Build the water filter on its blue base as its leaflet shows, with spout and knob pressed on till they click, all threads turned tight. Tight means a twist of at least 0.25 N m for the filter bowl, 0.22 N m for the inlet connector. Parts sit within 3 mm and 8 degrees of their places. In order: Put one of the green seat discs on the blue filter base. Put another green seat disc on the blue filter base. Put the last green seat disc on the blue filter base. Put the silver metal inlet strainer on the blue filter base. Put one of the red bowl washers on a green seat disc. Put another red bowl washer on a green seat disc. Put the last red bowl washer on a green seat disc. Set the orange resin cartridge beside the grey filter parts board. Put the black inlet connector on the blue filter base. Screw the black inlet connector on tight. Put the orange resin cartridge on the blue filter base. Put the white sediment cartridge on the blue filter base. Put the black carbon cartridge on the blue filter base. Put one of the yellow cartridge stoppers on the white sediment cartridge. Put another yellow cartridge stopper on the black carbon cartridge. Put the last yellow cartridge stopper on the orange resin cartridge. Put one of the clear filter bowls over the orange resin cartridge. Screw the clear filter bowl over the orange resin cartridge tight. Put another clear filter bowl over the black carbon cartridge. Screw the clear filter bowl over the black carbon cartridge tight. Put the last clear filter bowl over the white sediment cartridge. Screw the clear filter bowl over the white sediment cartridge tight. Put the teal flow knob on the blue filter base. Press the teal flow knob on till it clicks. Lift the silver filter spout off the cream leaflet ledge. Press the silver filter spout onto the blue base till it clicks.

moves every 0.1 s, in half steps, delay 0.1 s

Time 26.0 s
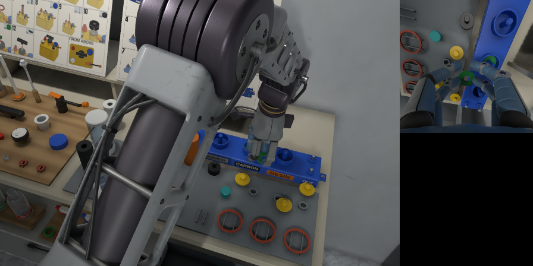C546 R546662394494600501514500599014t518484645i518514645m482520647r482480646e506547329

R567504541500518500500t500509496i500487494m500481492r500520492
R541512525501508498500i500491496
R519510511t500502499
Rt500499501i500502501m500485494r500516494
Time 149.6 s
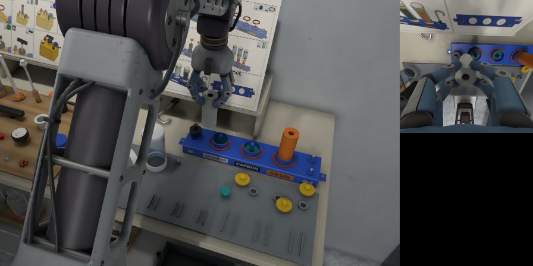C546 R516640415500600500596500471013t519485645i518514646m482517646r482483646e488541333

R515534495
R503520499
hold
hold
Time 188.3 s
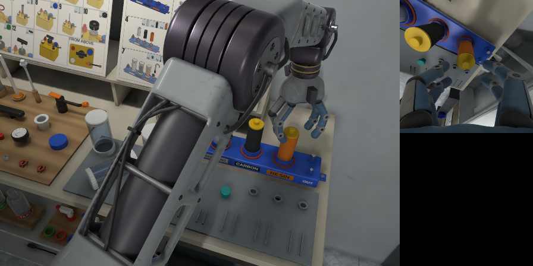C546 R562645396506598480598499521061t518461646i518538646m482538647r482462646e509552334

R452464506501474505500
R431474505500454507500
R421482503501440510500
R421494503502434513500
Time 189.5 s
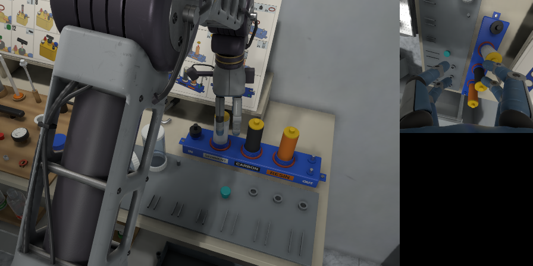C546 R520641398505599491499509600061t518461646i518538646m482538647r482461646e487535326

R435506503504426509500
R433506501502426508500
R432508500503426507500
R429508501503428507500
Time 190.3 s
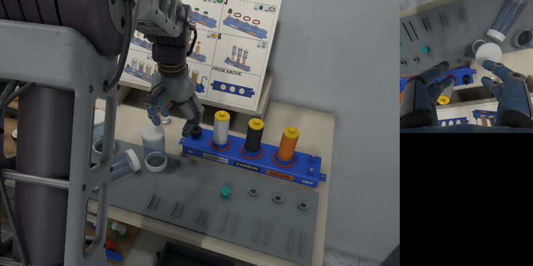C546 R488644400501600499410501544061t518461646i518538646m482538647r482461646e474530323

R439510500502468501500
R458510500502484501500
R480508502
hold
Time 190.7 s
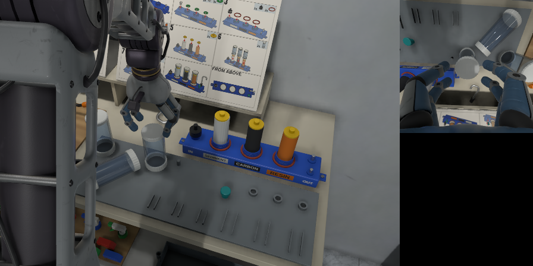C546 R476647400500600501403500523061t518461646i518538646m482538647r482461646e468530323

R500500500
hold
R500502500
R500512500
R501524498
R501528498
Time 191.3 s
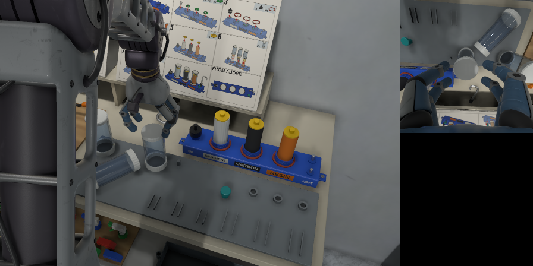C546 R476648400500600501403500523061t518461646i518538646m482538647r482461646e468530323

R502526501
R500516500
hold
hold
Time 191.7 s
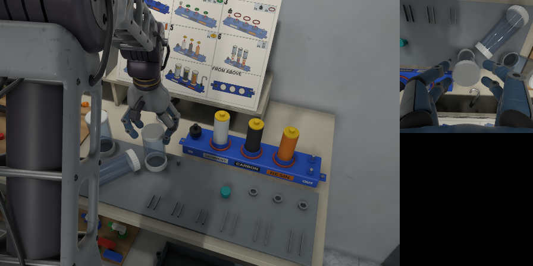C546 R476653400500600500403500523061t518461646i518538646m482538647r482461646e469532326

hold
Rt500502500i500498500m500498500r500502500
Rt500505500i500495500m500495500r500505500
hold
Rt500505500i500495500m500495500r500505500
Rt500505500i500495500m500495500r500505500
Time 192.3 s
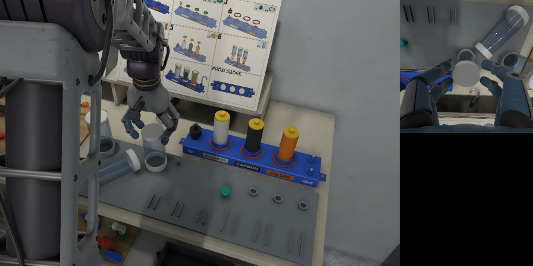C546 R476653400500600501403500523052t518466647i518534646m482534647r482465646e469532326

Rt500505500i500495500m500495500r500505500
Rt500505500i500495500m500495500r500505500
Rt500505500i500495500m500499500r500500501
Rt501500500i500495500r500499500
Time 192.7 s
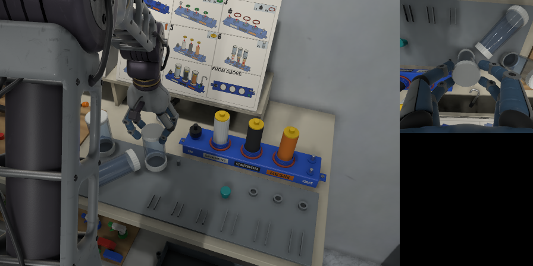C546 R476653400500600501403500523042t518471647i518529646m482531647r482469647e469532326

Rt500501500i500499500m500498500r500502500
Rt500508498i500490498m500487497r500514497
Rt500516495i500480494m500477493r500524493
R503496499t500520493i500473490m500471490r500529490
R512482500
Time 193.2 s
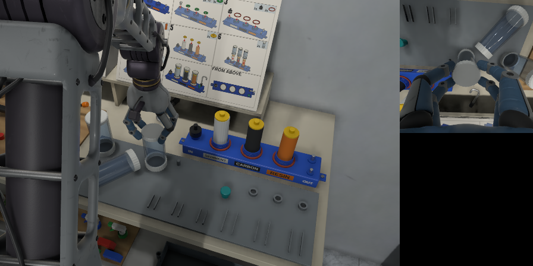C546 R476653400500600501403500523037t519473646i518527646m482530647r482471647e469532326

R525464497498498499500r500527491
R547446489498492499500m500473491
R566432484500488500500t499517494i500475491
R576422483500484500500
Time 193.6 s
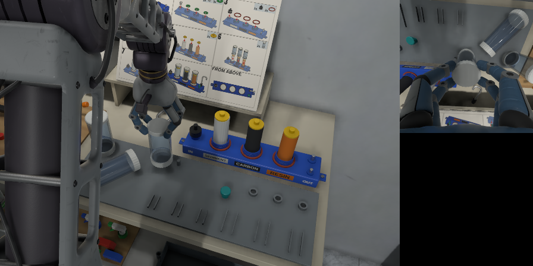C546 R482646399500600500402500521036t519474646i518526646m482529646r482471646e471529322

R579420482500480500500
R580422484500476500500
R584428486498474499500
R586436489498472499500
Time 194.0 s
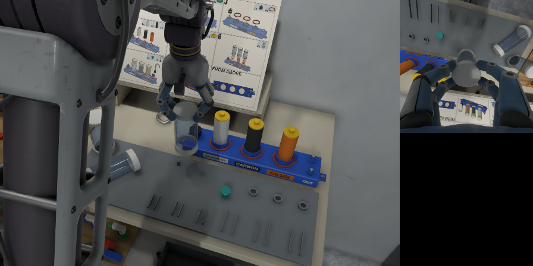C546 R499628395500600501400500506036t519474646i518526646m482529646r482471646e476525313

R588444495498472499500
R590454499498470499500
R592464503500468500500
R596474507501468498500
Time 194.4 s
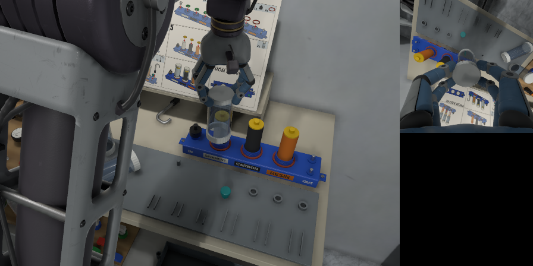C546 R518616393500600499401500484036t519474646i518526646m482529646r482471646e483525311

R598482513501468498500
R601492519498470499500
R601500522498472499500
R600506524500476500500
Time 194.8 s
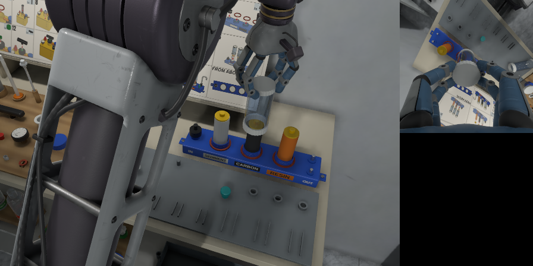C546 R540611395500600499408500461036t519474646i518526646m482529646r482471646e493530316

R592508519501482498500
R566518515501488498500
R537520509
R517514503
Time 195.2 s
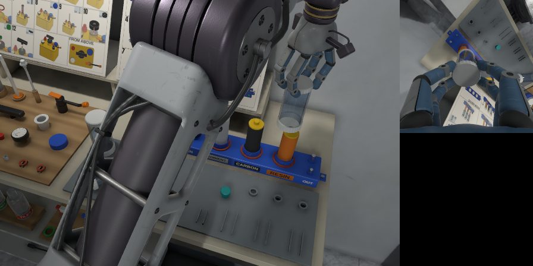C546 R559614399500600499415500448036t519474646i518526646m482529646r482471646e504540323

hold
R500500500
hold
hold
R501502498501500503500
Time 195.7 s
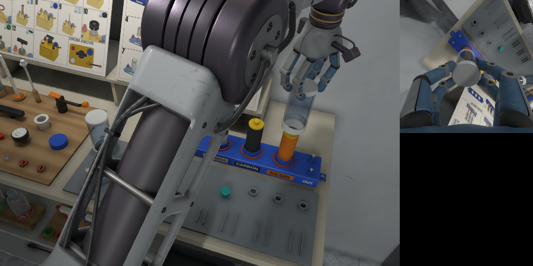C546 R561616399501600499415500448036t519474646i518526646m482529646r482471646e506541324

R503506499
R503508499
R500512500
R500524500
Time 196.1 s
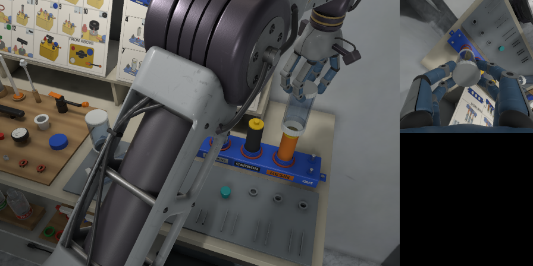C546 R562617399500600500415500448036t519474646i518526646m482529646r482471646e506542324

R500542500
R500558500
R500566500
R500570500
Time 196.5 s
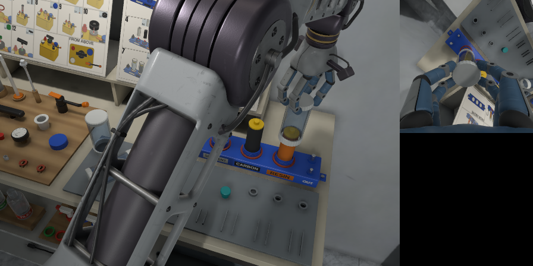C546 R562627399500600500415499448036t519474646i518526646m482529646r482471646e507543325

R500570500
R500560500
R500542500
R500522500
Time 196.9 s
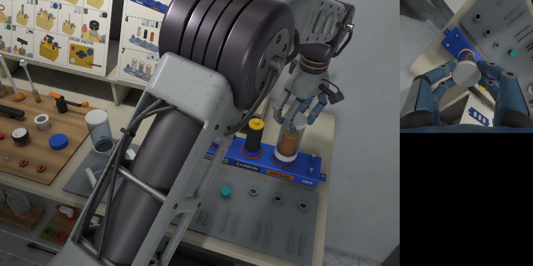C546 R562641399499600500415499448036t519474646i518526646m482529646r482471646e509547328

hold
R500500500t499517495i501474491m501473491r501526491
hold
R500500500500506500500
R500500500500526500500
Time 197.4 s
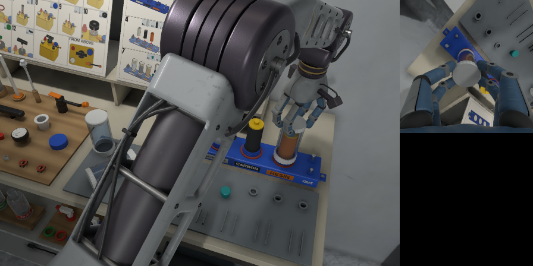C546 R562643399500600500415500448036t518474646i518526646m482529646r482472646e509547328

R500500500500550500500
R500500500500580500500
R502502501499604502500i501474491m501473491r501526491
R502502501499612502500i501474491m501473491r501526491
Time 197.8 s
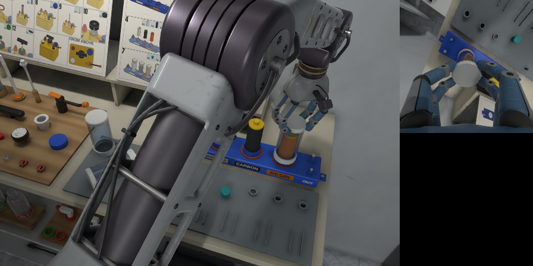C546 R561643399500600500400500493036t518474646i518526646m482529646r482472646e509547328

R502500501498612499500i501474491m501473491r501526491
R502500501498612499500i501474490m501473490r501526491
R502500501500614500500i501474490m501473490r501526491
R503500502500614500500i501474490m501473491r501526491
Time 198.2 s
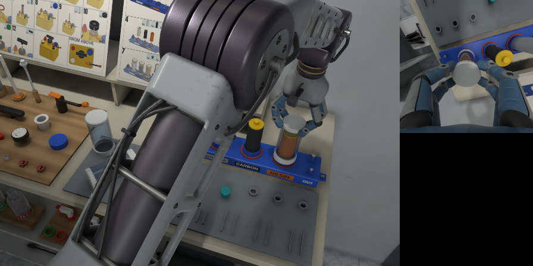C546 R561643399499600500429500570036t518474646i518527646m482529646r482472646e509547328

R504500500498614499500
R504500500498614499500
R504500500500612500500i501474490m501473491r501526491
R505500499500612500500i501474490m501473491r501526491
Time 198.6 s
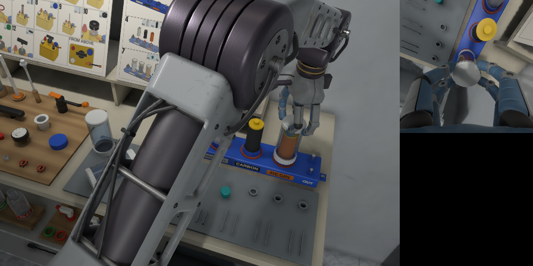C546 R561643399500600500507500600036t518474646i518526646m482529646r482472646e509547328

R504500498497614501500i501474490m501473491r501526491
R504500498497614501500i501474490m501473491r501526491
R504500498498614499500i501474490m501473491r501526491
R505500496498614499500i501474490m501473491r501526491
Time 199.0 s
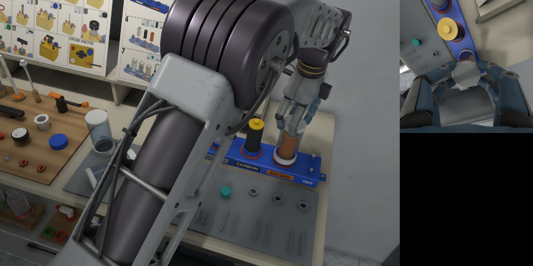C546 R561643400499600500580500560036t518474646i518526646m482529646r482472646e509547328

R503500495497612501500i501474490m501473491r501526491
R503500495497612501500i501474490m501473491r501526491
R503500495498614499500i501474490m501473491r501526491
R501500494500614500500i501475491m501474491r501526491
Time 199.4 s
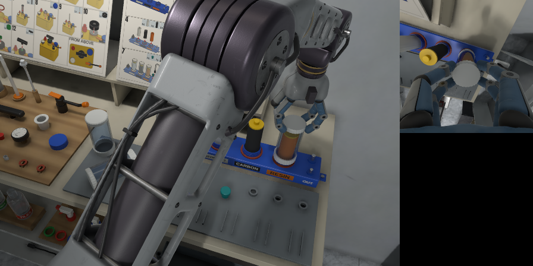C546 R562644400500600500598500479036t518474646i518526646m482528646r482471646e509548328

R500500496499612502500i501475491m501474491r501526491
R500500496497612501500i501475491m501474491r501526491
R500500496497614501500i501475491m501474492r501527491
R499502497497614501500i501475491m501474492r501527491
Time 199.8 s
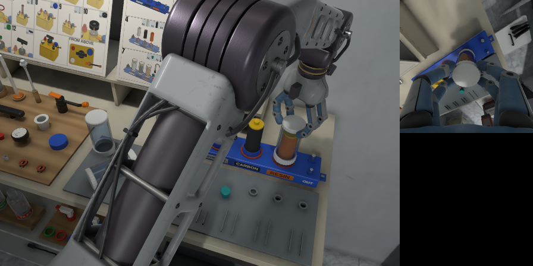C546 R562644399500600500548500412036t518474646i518526646m482528646r482471646e510548328

R499500497497608501500i501475491m501474491r501527491
R499500497500586500500i501475491m501474491r501527491
R498500499500562500500i501475491m501474491r501527491
R498500499499532502500i501475491m501474491r501527491
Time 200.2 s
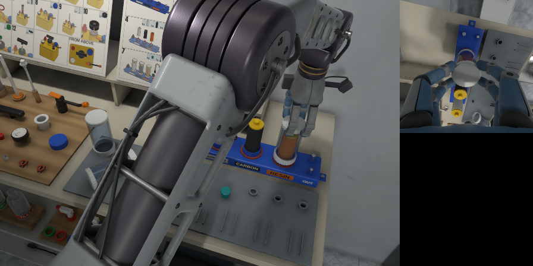C546 R562644399500600501478500402036t518474646i518526646m482529646r482471646e510547328

Ri501475491m501474491r501527491
Ri501475491m501474491r501527491
Ri501475491m501474491r501527491
Rt500513496i501482494m501481494r501519494
Rt500504499i500495499m500494499r500506499
R498502499500498500500t500499500i500501500m500501500r500499500
R500502500500496500500
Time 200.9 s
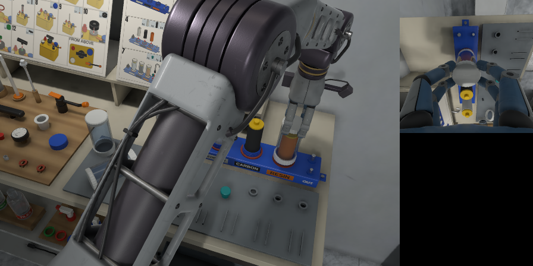C546 R562644399499600500469500405037t519473646i518526646m482529646r482471646e510548328

Rt500499500m500501500
R500502500500496500500i500501500r500500499
R498502499500490500500t500497500i500503500m500503500r500497500
R498500499500472500500t499492500i500508500m500507500r500493500
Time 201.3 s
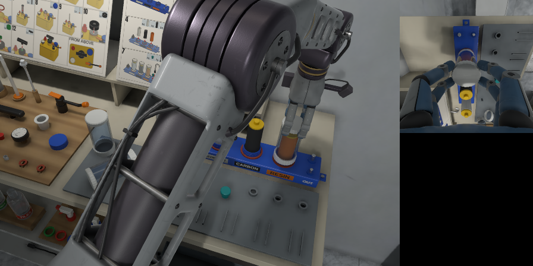C546 R562644399499600500472500404041t519471646i518529646m482531647r482468646e510547328

R500500500500448500500t499491500r500493500
R500500500500418500500m500503500r500497500
R500500500500396500500t500499500r500501500
R500500500502388501500m500499500
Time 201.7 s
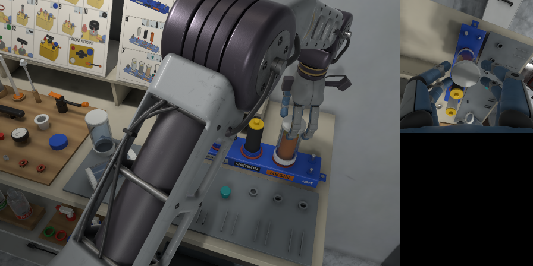C546 R562644399499600500520500402057t518462646i518536646m482537647r482463646e509548328

R502500501502386501500
R502500501502386501500
R500500500502386501500t500501500i500500501
R500500500503386499500
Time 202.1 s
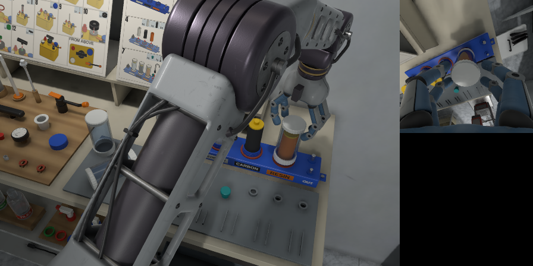C546 R562644399499600500588501452056t518464646i518536646m482536647r482464646e510548328

R500498500503386499500
R500498500500386500500
R500500500500386500500
R500502500502386501500
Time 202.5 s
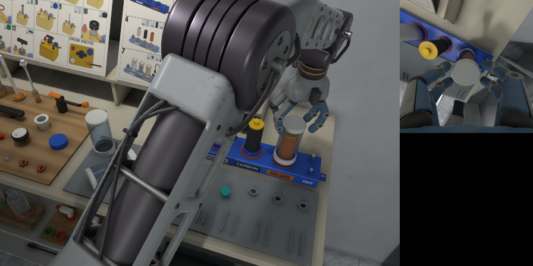C546 R562644399499600500597501525056t518464646i518536647m482536647r482464646e510548328

R500500500502386501500
R500500500502386501500
R500500500502386501500
R500500500501386498500
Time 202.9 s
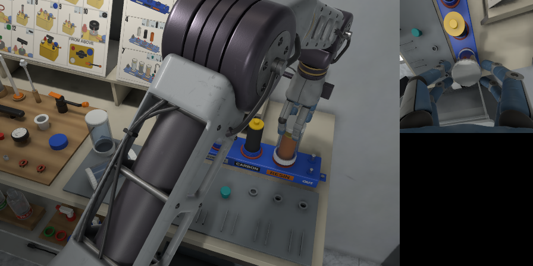C546 R562644399499600500543501590056t518464646i518536647m482536647r482464646e510548328

R500500500501386498500
R500500500502386501500
R500500500502388501500
R500500500500386500500
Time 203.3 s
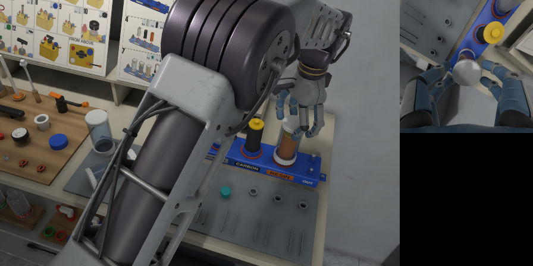C546 R562644399499600500459500591056t518464646i518536647m482536647r482464646e510548328

R500500500500386500500
R500500500502386501500
R500500500502386501500
R500500500501386498500
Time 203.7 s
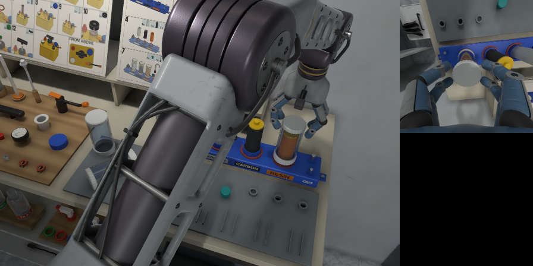C546 R562644399499600500402499518056t518464646i518536647m482536647r482464646e510548328

R500500500501392498500
R500498500502412501500
R500500500502438501500
R500500500500468500500
